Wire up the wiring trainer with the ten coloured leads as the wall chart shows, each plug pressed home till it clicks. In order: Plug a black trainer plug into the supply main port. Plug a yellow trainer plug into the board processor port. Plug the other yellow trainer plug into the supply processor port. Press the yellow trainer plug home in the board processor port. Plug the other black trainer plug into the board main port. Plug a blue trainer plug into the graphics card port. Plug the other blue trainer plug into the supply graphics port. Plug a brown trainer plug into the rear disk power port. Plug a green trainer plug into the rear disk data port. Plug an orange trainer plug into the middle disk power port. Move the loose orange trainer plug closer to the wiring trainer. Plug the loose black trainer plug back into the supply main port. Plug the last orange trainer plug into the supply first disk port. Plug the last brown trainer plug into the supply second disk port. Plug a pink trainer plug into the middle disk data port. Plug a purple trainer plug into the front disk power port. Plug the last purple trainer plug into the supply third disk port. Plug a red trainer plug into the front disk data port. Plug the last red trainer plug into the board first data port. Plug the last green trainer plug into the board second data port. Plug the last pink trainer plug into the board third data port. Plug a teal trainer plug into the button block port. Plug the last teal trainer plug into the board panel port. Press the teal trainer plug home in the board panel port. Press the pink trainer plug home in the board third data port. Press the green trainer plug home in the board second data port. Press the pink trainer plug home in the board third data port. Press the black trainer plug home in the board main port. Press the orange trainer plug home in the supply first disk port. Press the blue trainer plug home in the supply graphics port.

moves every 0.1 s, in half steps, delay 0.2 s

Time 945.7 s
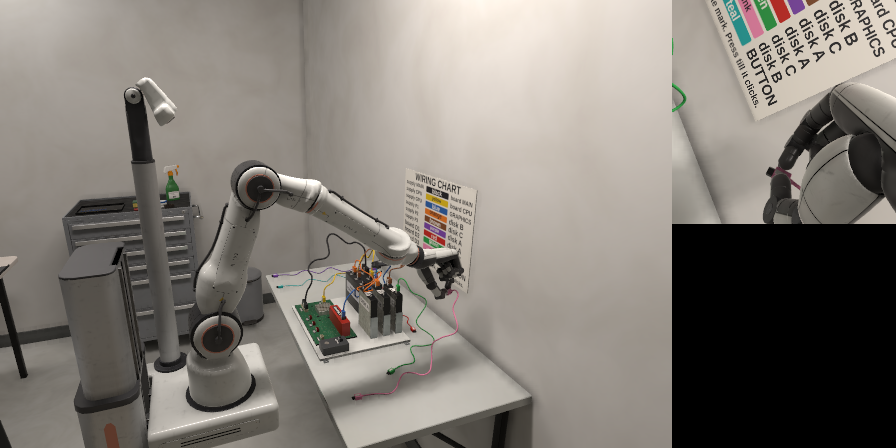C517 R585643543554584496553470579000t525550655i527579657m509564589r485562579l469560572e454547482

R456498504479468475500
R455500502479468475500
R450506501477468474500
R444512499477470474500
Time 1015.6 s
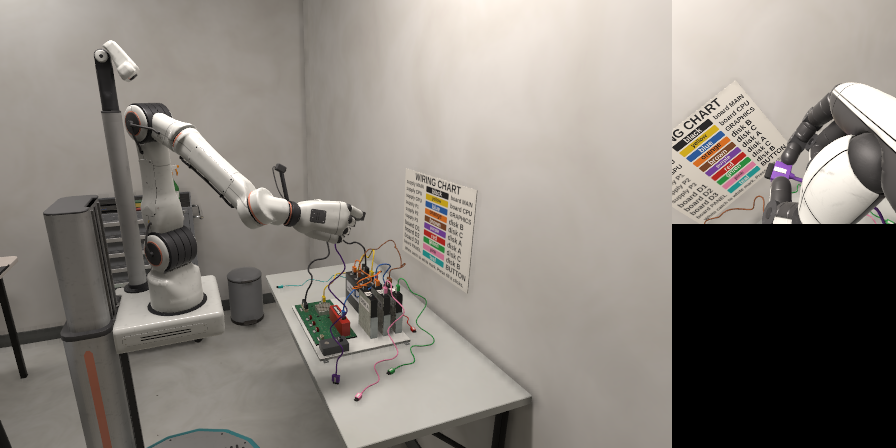C517 R507583541534539586593499463007t524546654i525585656m509564589r486561579l469560572e373515539

R514540582466496511500
R511546580466496511500
R509548576466496511500
R505548568465494508500
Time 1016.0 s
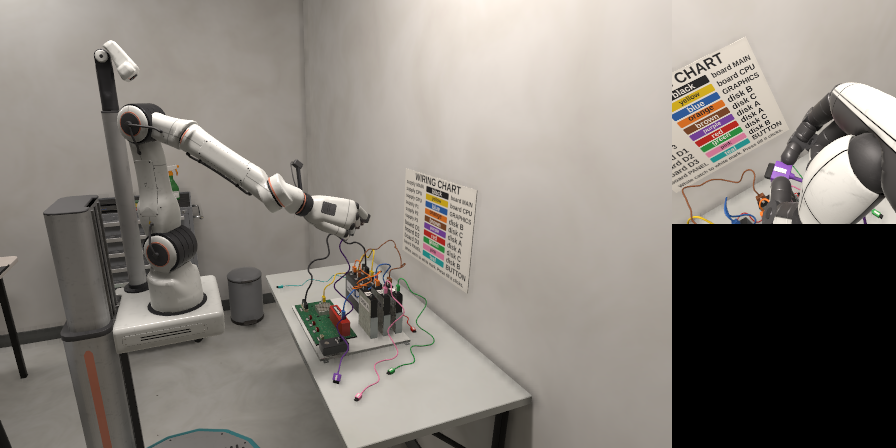C517 R510593559526560575594500467007t524546654i525585656m509564589r486561579l469560572e370515538

R504540557463488499500
R505526542462480490500
R502522532460476486500
R500520523460476486500
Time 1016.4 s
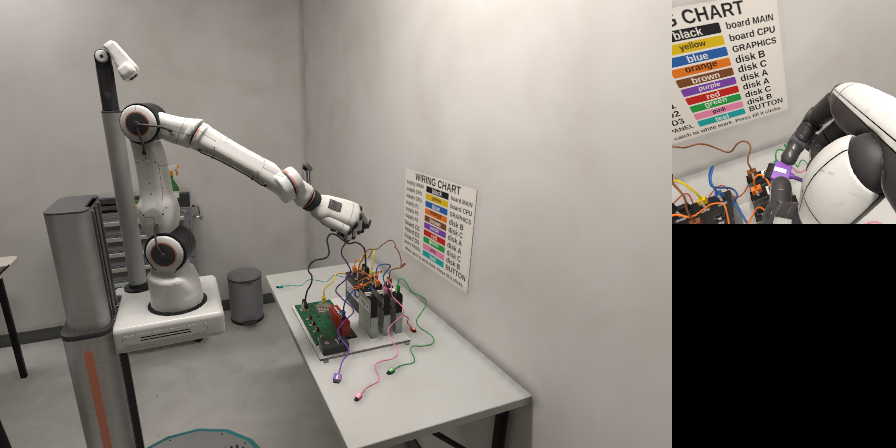C517 R512604573519579558596496473007t524546654i525585656m509564589r486561579l469560572e373515536

R497518520461476485500
R498516519462476483500
R496518518464476481500
R496518518464476481500
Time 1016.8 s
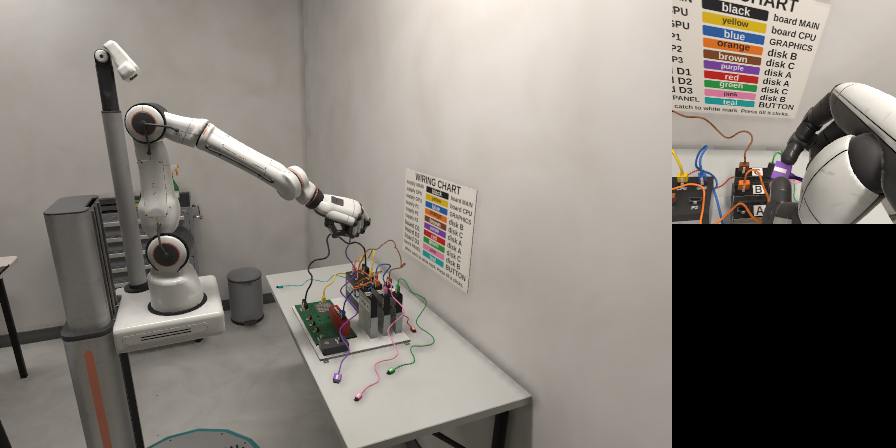C517 R512609577519590538598483492007t524546654i525585656m509564589r486561579l469560572e375515535

R498516516464476481500
R498516516465474480500
R496516515465474480500
R495516516465472480500
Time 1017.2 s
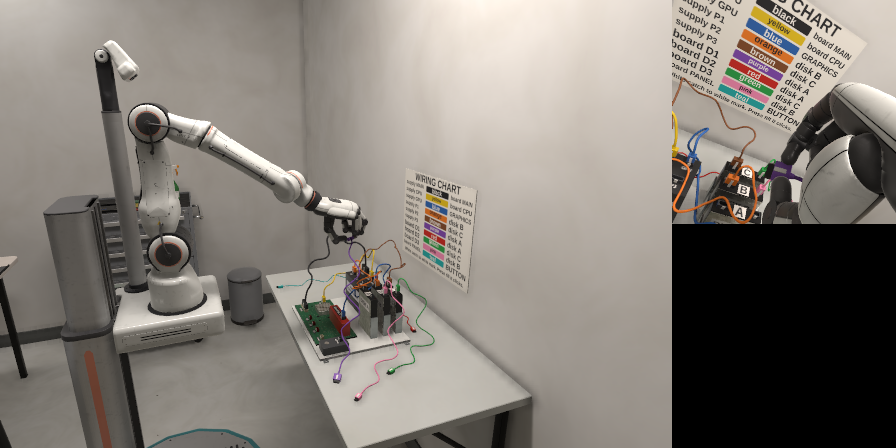C517 R512614580529595513593469520007t524546654i525585656m509564589r486561579l469560572e377515536

R495516516466470478500
R495518516469470478500
R496518515469468478500
R497520513468468479500
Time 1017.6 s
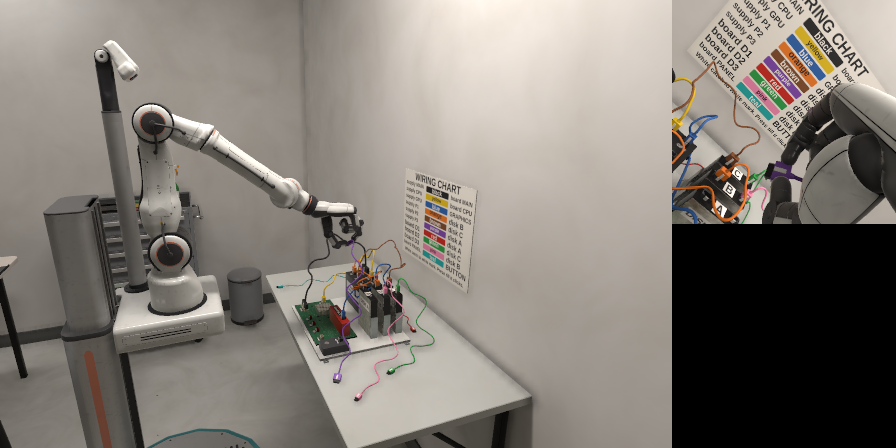C517 R512618582543590495581464547007t524546654i525585656m509564589r486561579l469560572e379515536

R497522513471466479500
R496524512472464480500
R496524512473464479500
R497524510475464480500
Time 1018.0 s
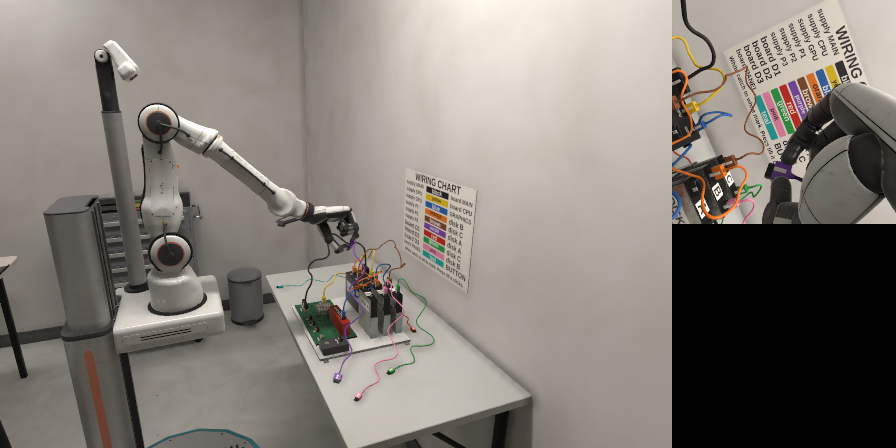C517 R513622585560579487560467573007t524546654i525585656m509564589r486561579l469560572e382515537

R497528510477462481500
R500528510478460483500
R498530509478458483500
R498532509481456482500
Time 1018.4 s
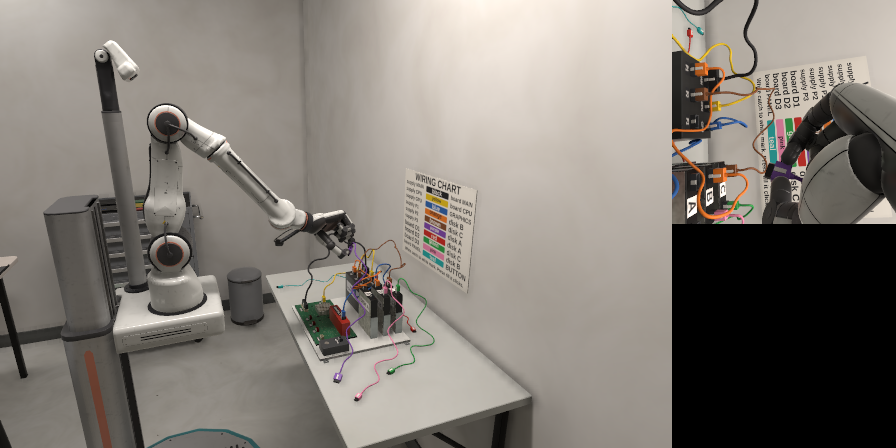C517 R513626587573568489536475590007t524546654i525585656m509564589r486561579l469560572e388515539

R498534509484454485500
R501536508486454486500
R502542507489454488500
R505550507489454491500
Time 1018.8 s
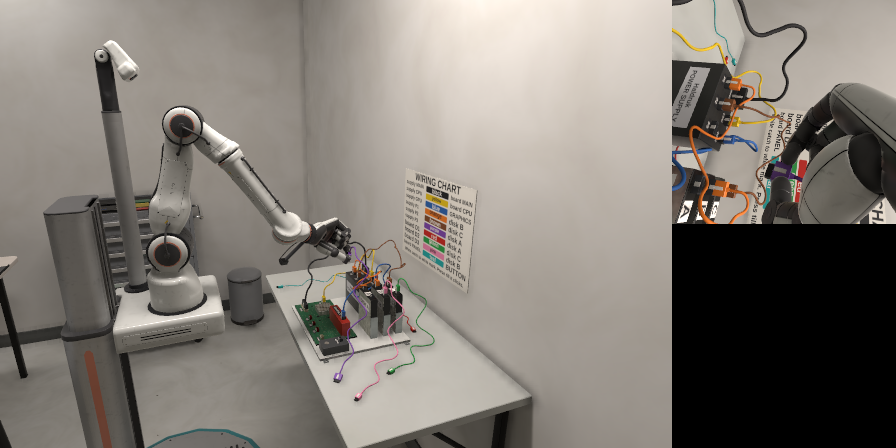C517 R513632591583556504503488599007t524546654i525585656m509564589r486561579l469560572e399517540

R513564503491464498500
R522576497495474503500
R534564489
R542544482500500503500
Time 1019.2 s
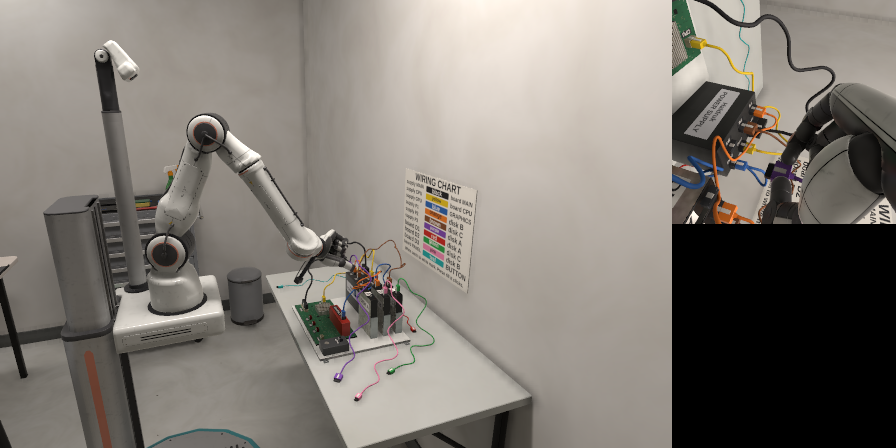C517 R513644595581551529466499594007t524546654i525585656m509564589r486561579l469560572e416523539

R538522481
R529508482500506500500
R520498485t502518492
R512496489
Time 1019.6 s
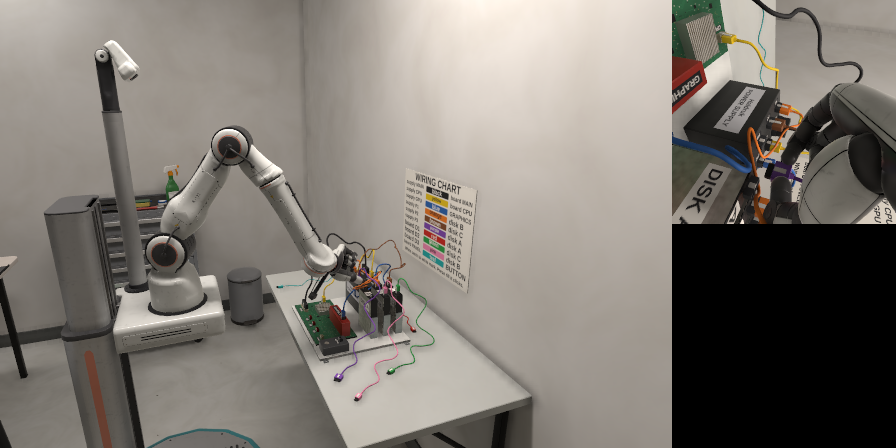C517 R521655592578553533462499592007t524546654i525585656m509564589r486561579l469560572e430531538

R506498492498502499500
R504498495
R501498498501502498500
hold
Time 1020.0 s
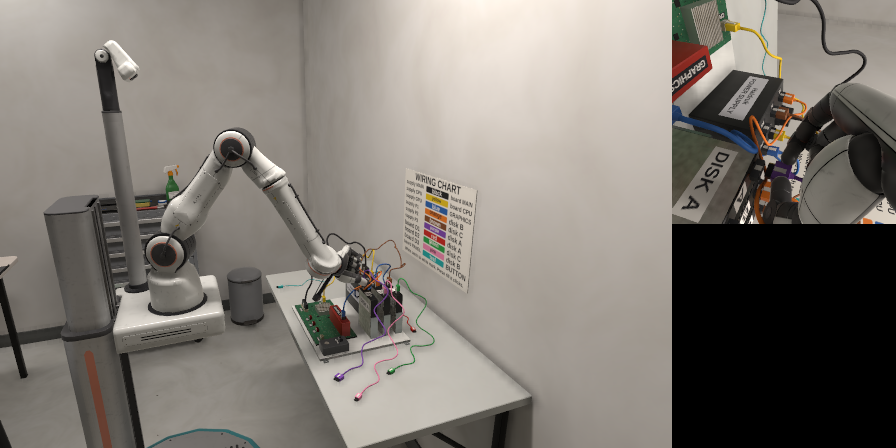C517 R525655590579553531464499593007t525546654i525585656m509564589r486561579l469560572e431532537

hold
hold
hold
hold
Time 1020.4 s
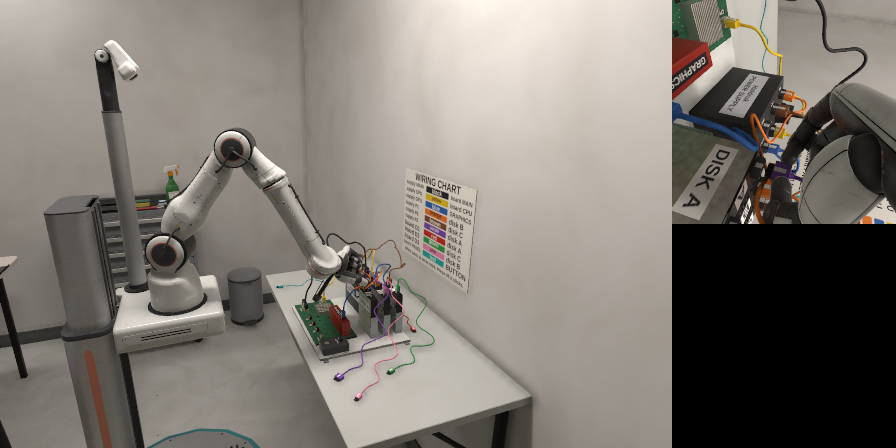C517 R526655590580552531465499594007t525546654i525585656m509564589r486561579l469560572e431532537

R496496499
hold
R497498498
hold
hold
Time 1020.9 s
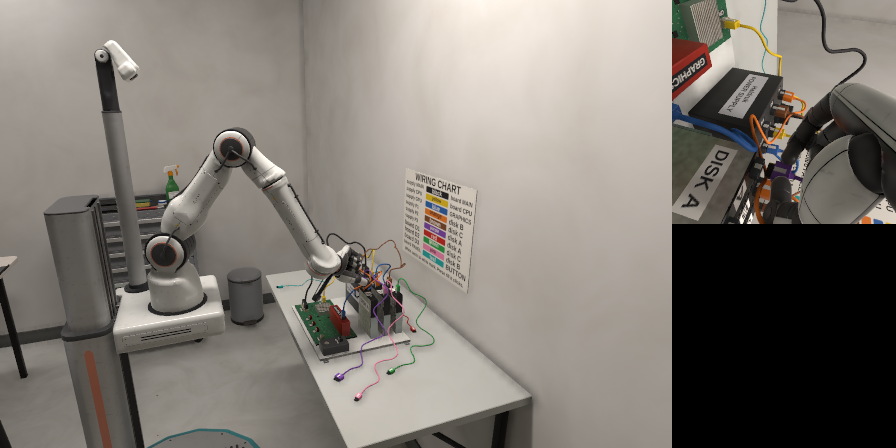C517 R525655589580552531465499594007t525546654i525585656m509564589r486561579l469560572e431532537

R498500499501498498500
R500500500502498497500
R501502498504498495500
R501502498505498494500
R500502497
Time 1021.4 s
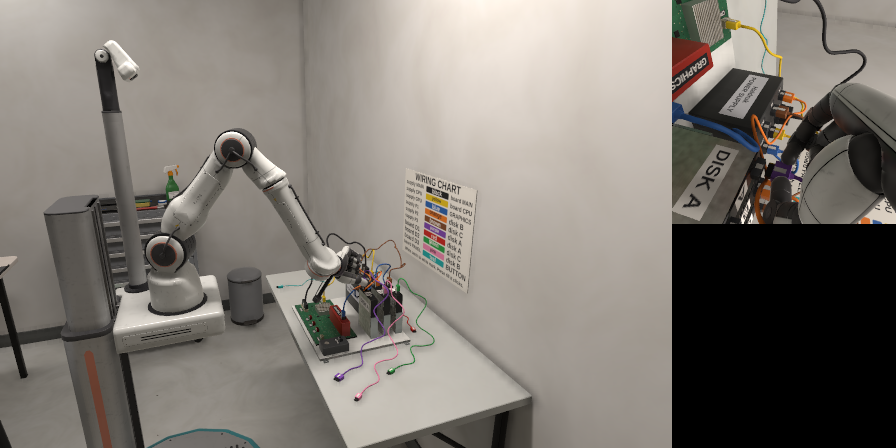C517 R525655590580551532464498593007t525546654i525585656m509564589r486561579l469560572e432532537

R498502499
R497504500
R497504500
R497504500
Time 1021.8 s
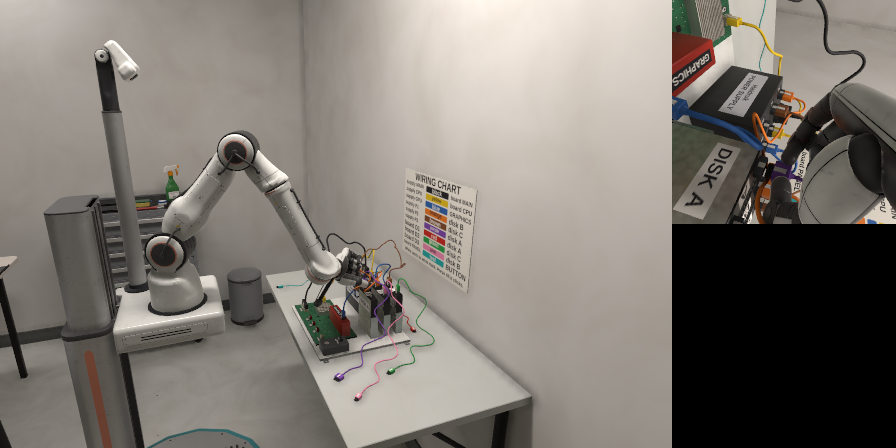C517 R526655589581548534463497593007t525546654i525585656m509564589r486561579l469560572e434534537

R498504499
R498504499
hold
hold
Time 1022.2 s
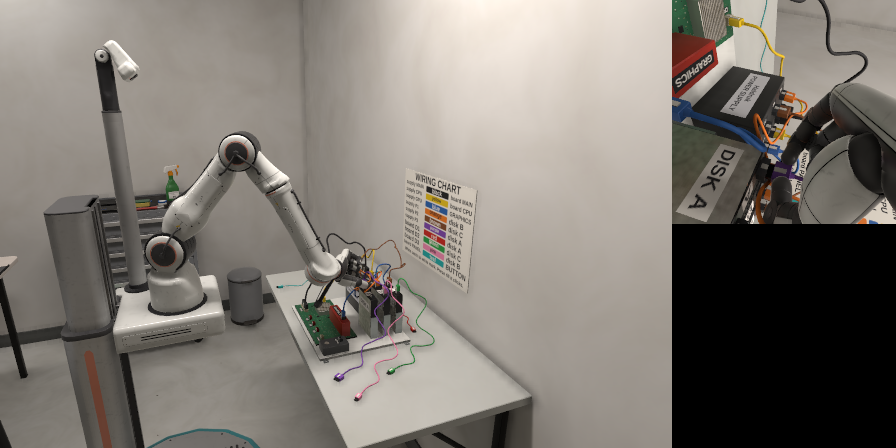C517 R526656590581548534463497593007t524547654i525585656m509564589r486561579l469560572e434534537

hold
R500504500503502505500
R501506498507502511500
R501510498508502509500
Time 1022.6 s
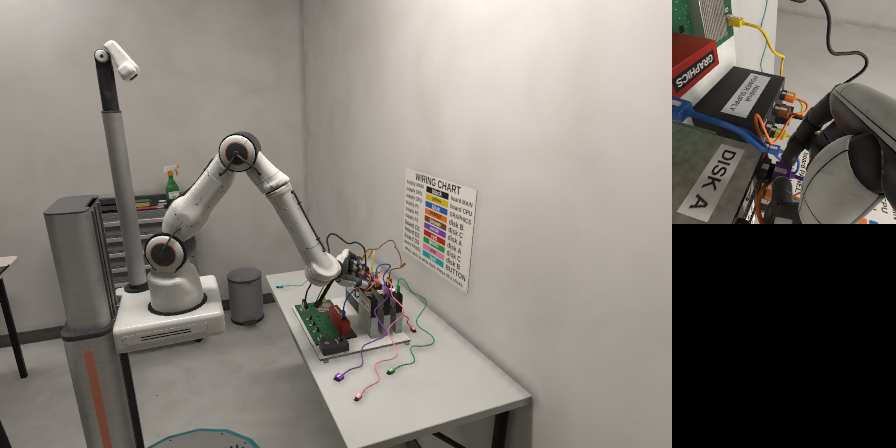C517 R526657590581548534463497593006t524547654i525585656m509564589r486561579l469560572e434534537

R501514498507502508500
R500516497506500505500
R500518497505500504500
hold
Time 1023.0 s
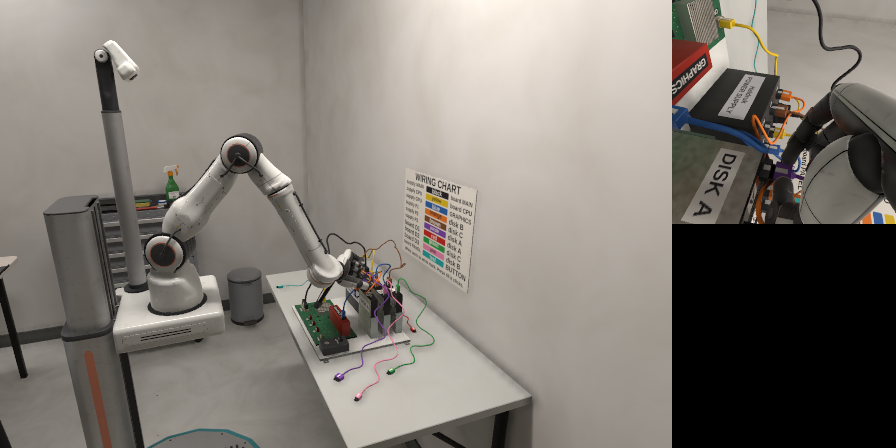C517 R526657590578551535465491593006t522547653i525585656m509564589r486561579l469560572e436536536

R500516500
hold
hold
R500504500497500498500
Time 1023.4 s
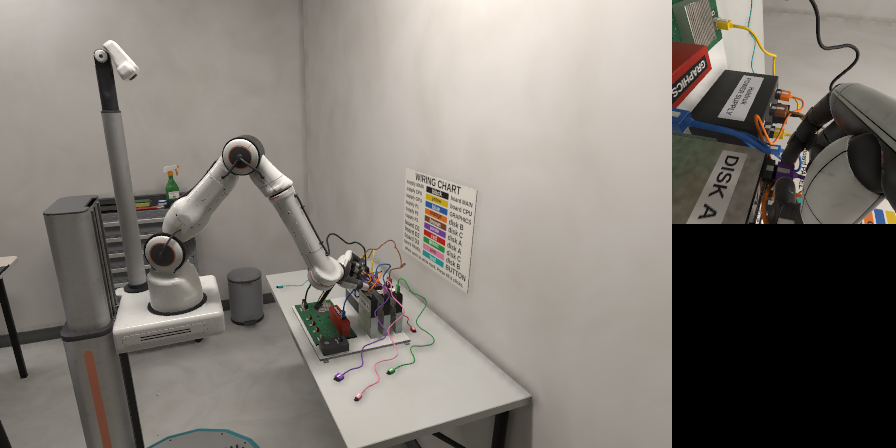C517 R526658589578552536465488593006t520548653i525586656m509564589r486561579l469560572e437537536

R499500502495500496500
R499500502497500498500
hold
hold
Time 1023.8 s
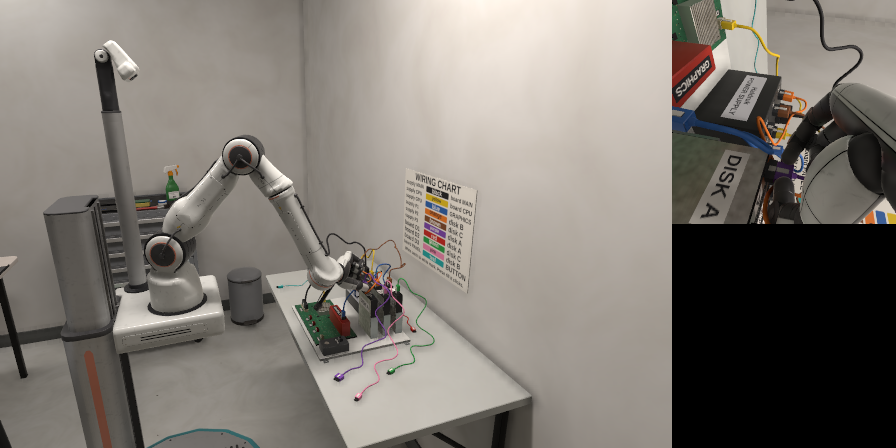C517 R526659589578552535465490593006t521547653i525585656m509564589r486561579l469560572e437536536

hold
R500500500t504515494i503484492m500500501r500500501l500500501
R498500499t503507497i501493496m500498507r500498506l501499502
Rt503497500i500503499m500501510r500497512l501498506
R498498499t502493501i499507500m500499513r500499508l501497506
R496496499t502493502i499508501m500499509r500499504
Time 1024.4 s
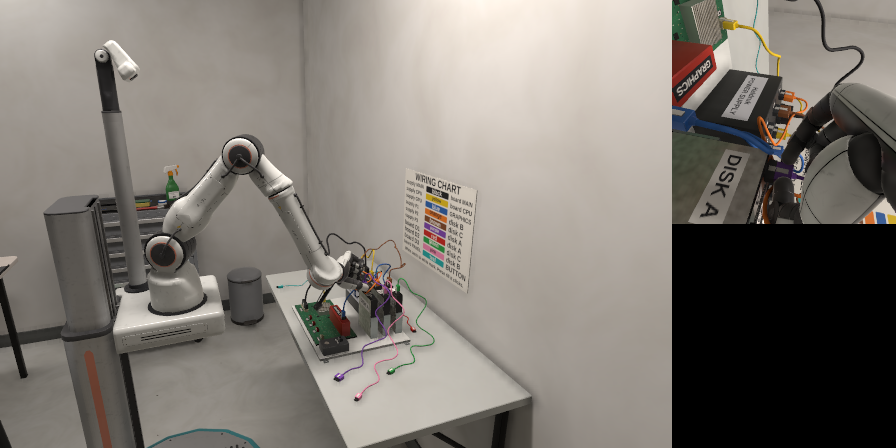C517 R526659589578551535464491593006t522547654i525585656m509563591r486560581l469559573e437536536

R491492498t501494502r500500503l500499502
R484484495t501496501i500501500m500500502r500499504l500500502
R475476490l500500502
R467468487l501500502
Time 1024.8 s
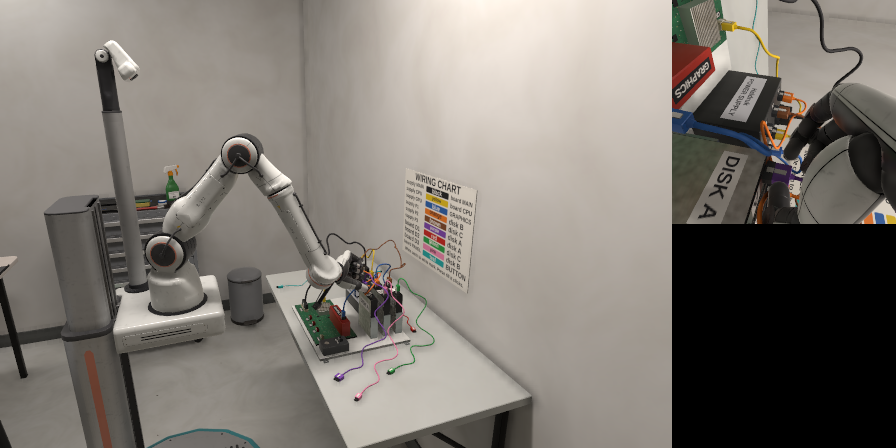C517 R525658589578551535464491593017t524540655i524594657m509562604r486558591l469556580e436536536

R463464486l501500502
R475478490t500500499l500500503
Rt500502499l500500502
R500500500l500499502
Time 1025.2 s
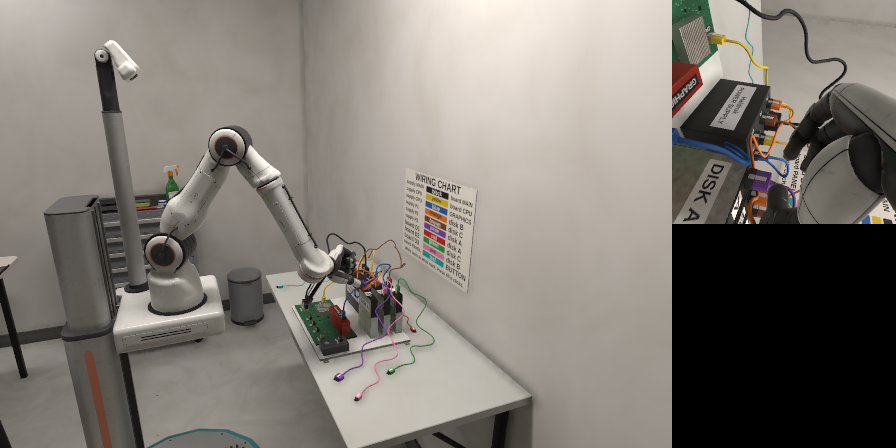C517 R518651587579551535465491593019t525538655i524593656m509562605r486557594l470556582e429530535

hold
hold
hold
R491494493498498506500t499497500i499503500
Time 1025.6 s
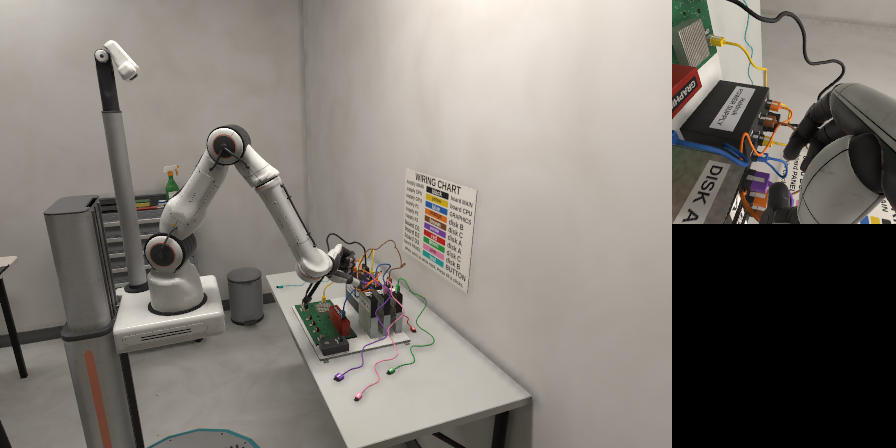C517 R518651586578551535465491593017t525540654i524593656m509562605r486557594l469555585e428529535

R481490482494494511500
R479494468492492517500
R484504456489490524500i500501500
R489516443485486532500
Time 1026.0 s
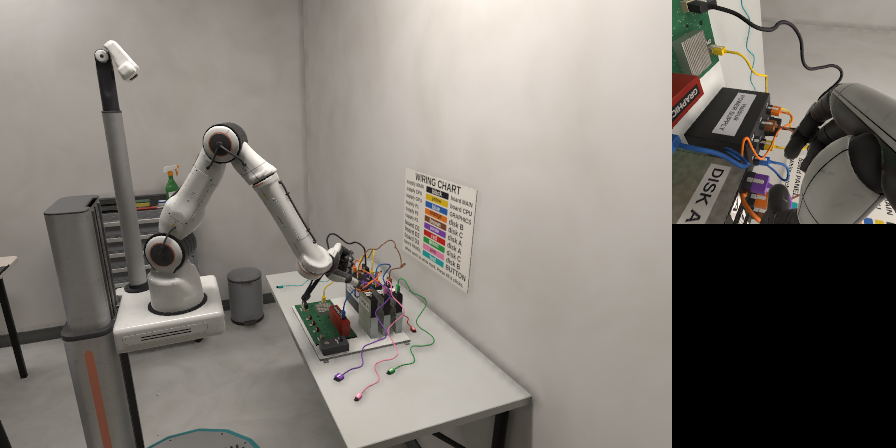C517 R515651584575556536462492592021t524537654i524596657m509562605r486557594l469555585e425528534

R493524435483484535500
R498532432480484538500
R500536429477486538500
R503538428477486535500
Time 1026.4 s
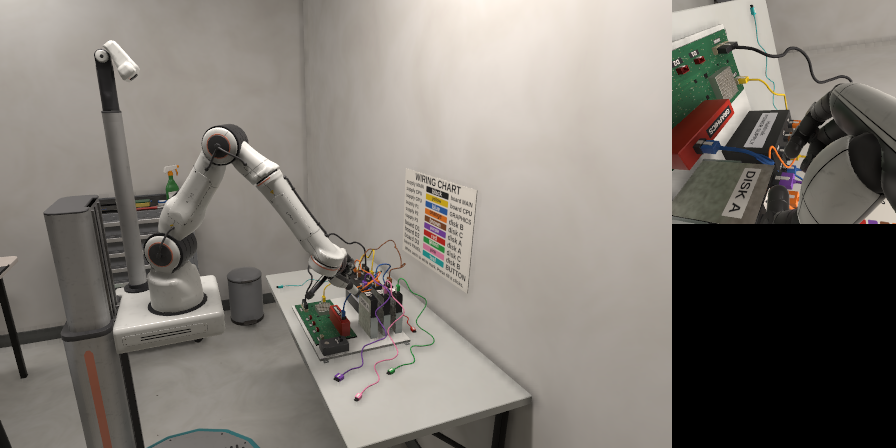C517 R512655574559572536455492589022t524536654i524596657m509562605r486557594l469555585e426529530

R503540428475486534500
R504540431474486536500
R502540433473486534500
R502540433471486533500
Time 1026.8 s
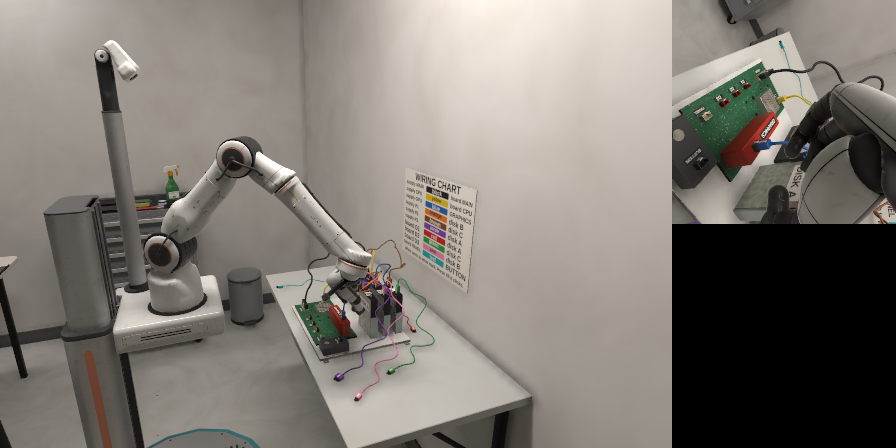C517 R512664558534590528447494585022t524536654i524596657m509562605r486557594l469555585e436537526

R501540432471486533500
R501540432469486532500
R500538436468486531500
R500538439468486531500
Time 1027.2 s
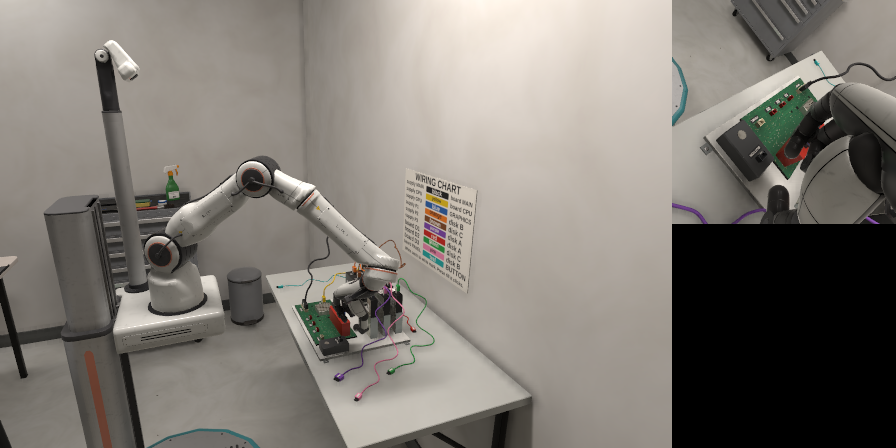C517 R511674540505599510439495579022t524537654i524596657m509562605r486557594l469555585e448550524

R499538443469486529500
R497540446468486528500
R495538452469486526500
R494534459471486523500
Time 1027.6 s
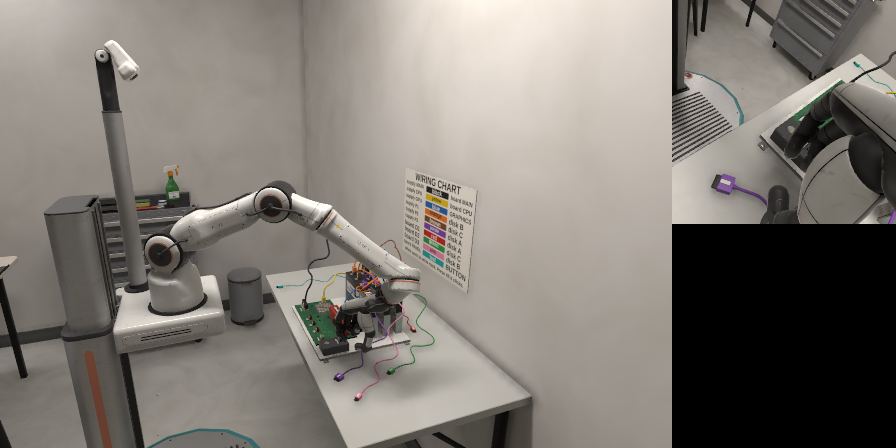C517 R510682526482598487432497573022t524537654i524596657m509562605r486557594l469555585e459567524

R495530471475488519500
R495524483480492512500
R496520492485494509500
R498514496
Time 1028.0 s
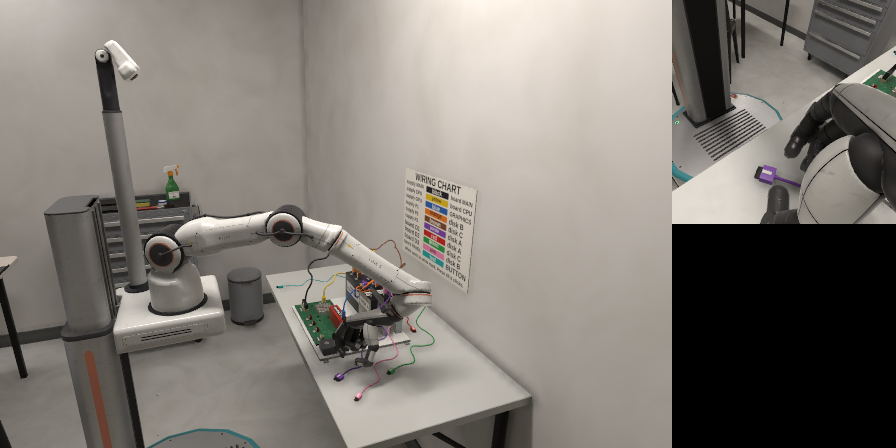C517 R509688517470590469426499568022t524537654i524596657m509562605r486557594l469555585e465584527

R498508499496498502500
hold
hold
hold
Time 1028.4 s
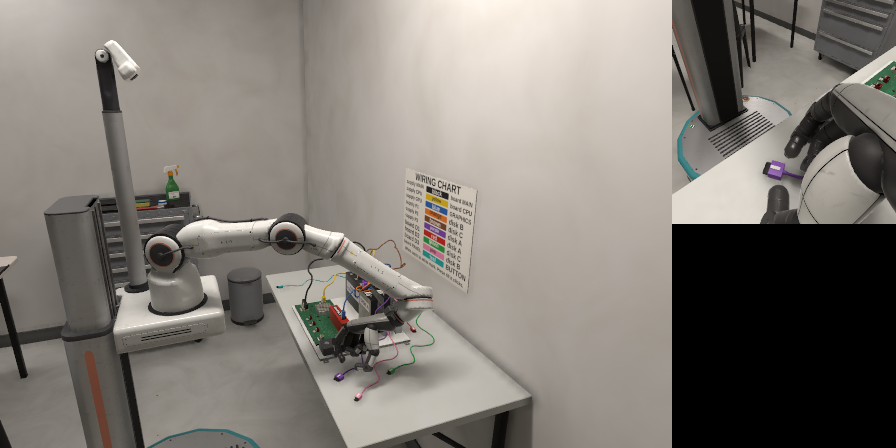C517 R509691515467587462425500566022t524537654i524596657m509562605r486557594l469555585e466591528

R483506505503500502500
R469514506507500508500
R467526507508500509500
R471536505508500506500
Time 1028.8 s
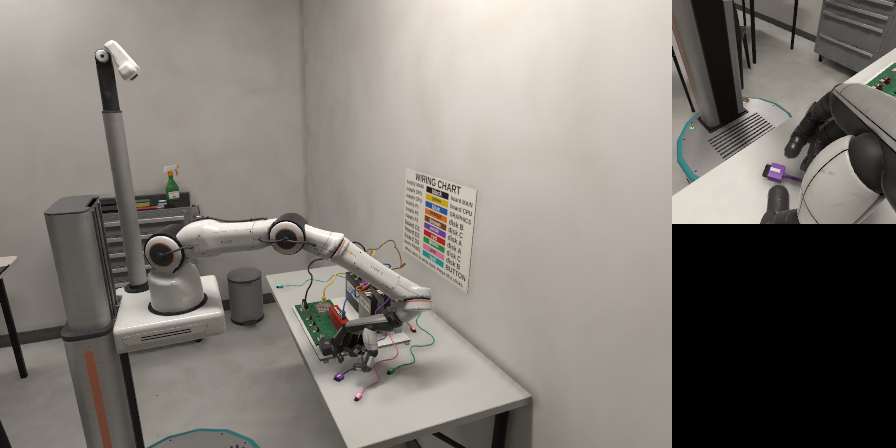C517 R507692516466586463425498566022t524537654i524596657m509562605r486557594l469555585e466591528

R481536505505500504500
R489532501
R496524502
R497516500
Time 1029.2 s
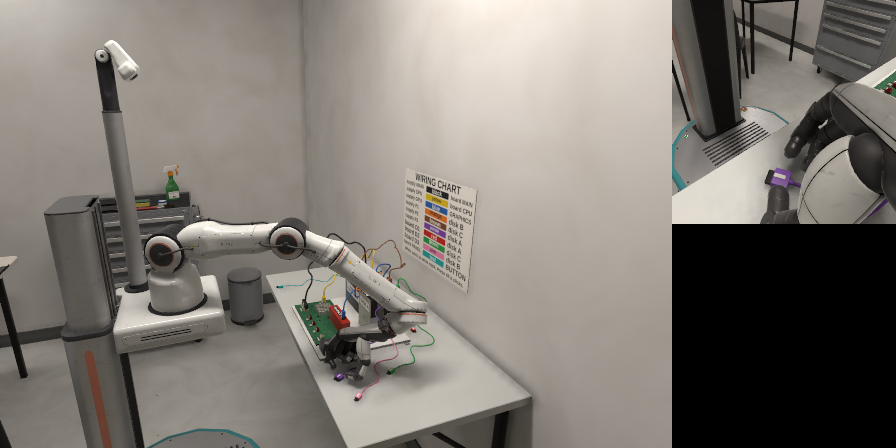C517 R502699517462586467425492565022t524537654i524596657m509562605r486557594l469555585e467594528

R497508500
R497506500
R497506500
Rt499499502
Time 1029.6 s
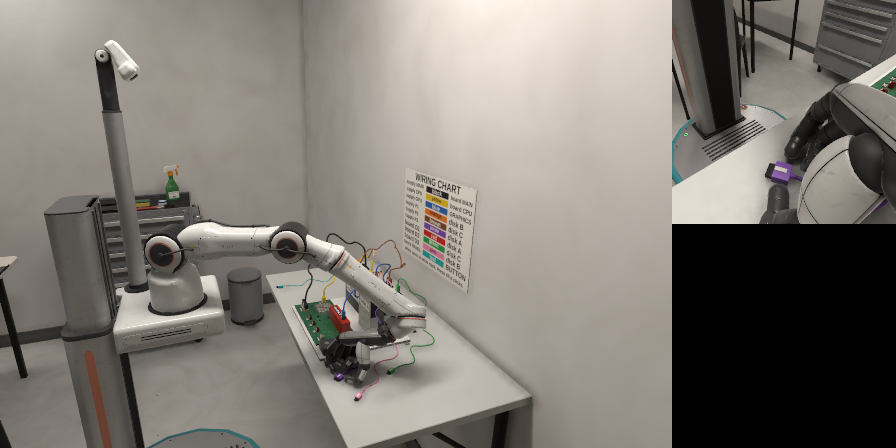C517 R502702517462586467425492565021t525537654i524596657m509562605r486557594l469555585e467597528

Rt498499502
Rt497498502
Rt498501502i500497500
R496500499502498501500t499504501i501495500
R496498499500496500500i501495500
Ri501495500
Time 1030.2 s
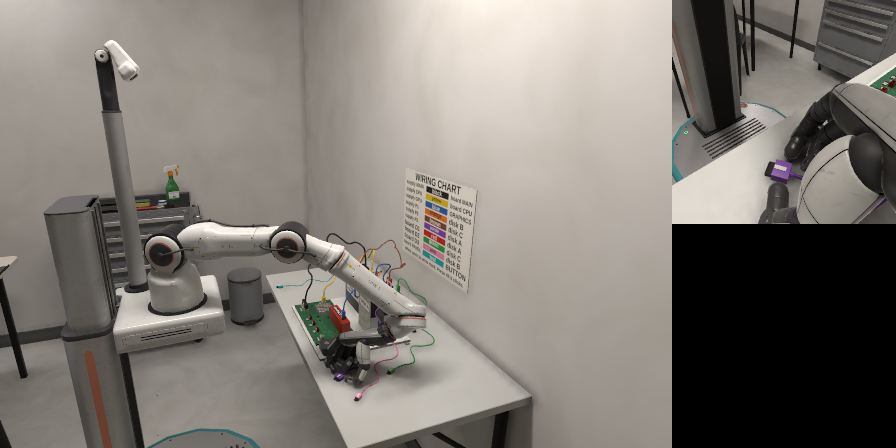C517 R502703517463586467424493565019t526538654i524596657m509562605r486557594l469555585e467597528

R494500501t499502500i500495500
Rt499502500i500495500
R497500500t499502500i500495500
Rt499503500i500495500
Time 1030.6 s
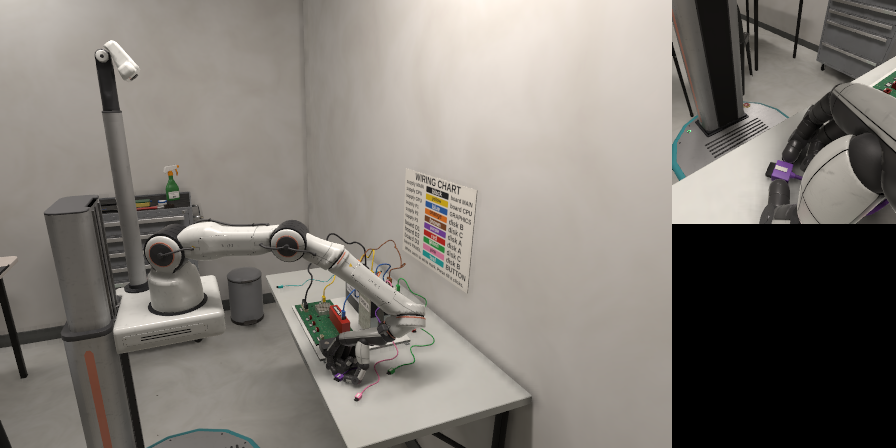C517 R502703517463586466423493564012t525542654i525589657m509562605r486557594l469555585e467596528

Rt499503501i500498500
Rt500502499i501497498
Rt500508497i502491495m500500497r500500497l501501497
Rt501514493i503485491m500499495r500500496l501501496
Ri503486493r500500496
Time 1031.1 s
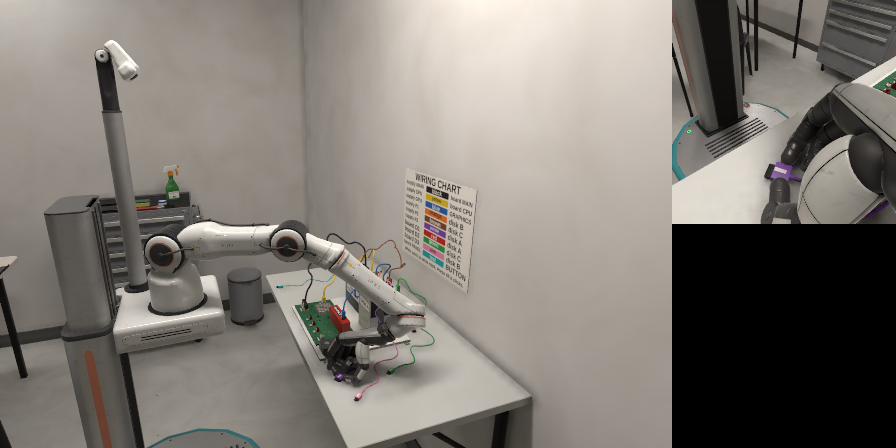C517 R502702517463586466423493564008t525545655i525585657m509562605r486557594l469555585e467596528

Rt501515494i502486493m500500495r500500496l501501496
Rt500511495i501489495m500500496r500500496
Rt500507497i501492497m500500496r500501496l501501497
Rt501509496i502491496m500500496r500501496l500501497
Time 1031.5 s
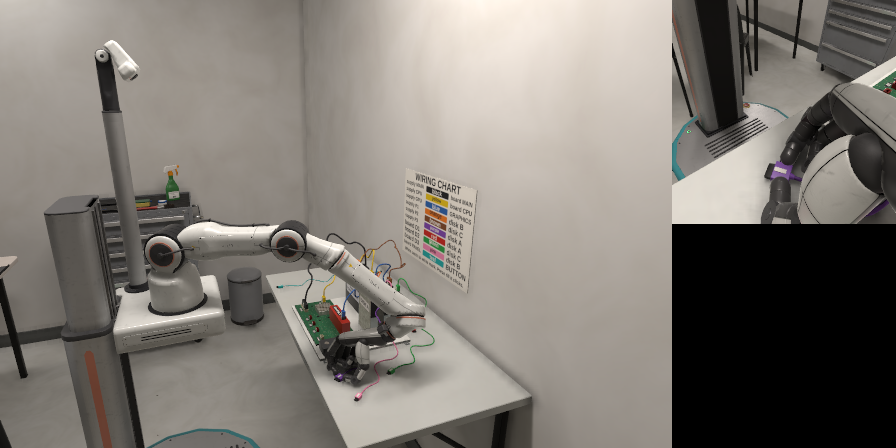C517 R502703517463586466423493564006t525545654i526584656m509562599r486557589l470556580e467596528

Rt501512495i502488494m500500496r499501496l500501497
R500492500t501514494i502487493m500500496r499501496l500501497
R502484501t501511495i502489495m500501496r499501496l500501497
R506470505501500498500t500506497i501494497m500501496l500501497
